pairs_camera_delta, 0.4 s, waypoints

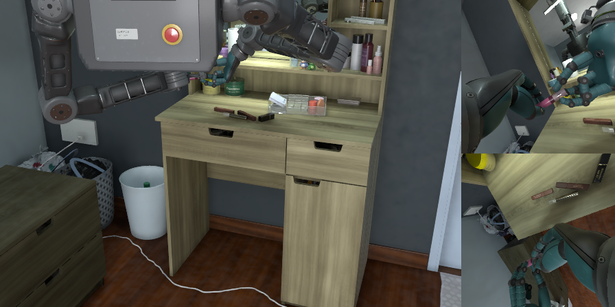R -96 -278 1861, -98 19 3, 17 79 59, 7, tips 15 38 124, 24 54 125, 6 65 126, -10 41 58. L -152 -266 1856, 11 37 92, 16 91 -38, 9, tips 14 -35 124, 23 -58 125, 6 -59 125, -10 -43 56. Base. Camera 1417, 0 -92 -40

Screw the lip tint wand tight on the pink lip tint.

R: position x=+0 y=+0 z=+1 grip=+18 thumb thumb_x=+0 thumb_y=-8 thumb_z=+0 index index_x=+0 index_y=+12 index_z=+0 middle middle_x=+0 middle_y=+6 middle_z=-1 ring ring_x=+0 ring_y=-1 ring_z=+6 | L: position x=+0 y=+0 z=+0 rotation rx=+0.2 ry=-0.1 rz=+0.4 grip=-9 thumb thumb_x=+3 thumb_y=-23 thumb_z=-9 index index_x=-2 index_y=+12 index_z=-4 middle middle_x=+0 middle_y=+11 middle_z=-5 ring ring_x=+0 ring_y=+1 ring_z=+0 | base forward=+0 left=+0 turn_left=+0.0
